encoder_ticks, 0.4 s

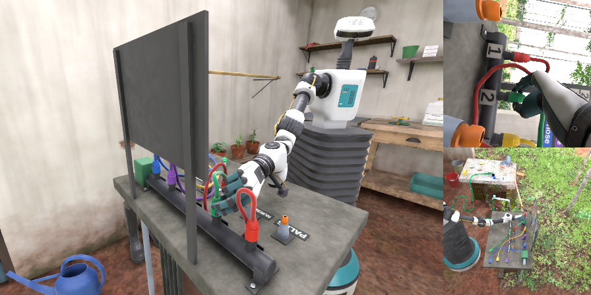R joints 45 34 30 -58 -20 25, 601 -702 93, 6 -89 -46, 97 -5 24, 18, tips 9 34 123, 23 67 127, 5 67 126, -10 43 56, -22 41 51. Torso joints 337. Base. Camera 1009 -755 358, -95 13 -29, 13 99 2
2561,2431,2389,1389,1822,2334,18,9,34,123,23,67,127,5,67,126,-10,43,56,-22,41,51,337,0,0,2048

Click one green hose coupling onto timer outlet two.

2578,2416,2438,1577,1751,2097,3,19,66,108,21,43,118,5,47,117,-10,42,56,-21,41,51,337,0,0,2047
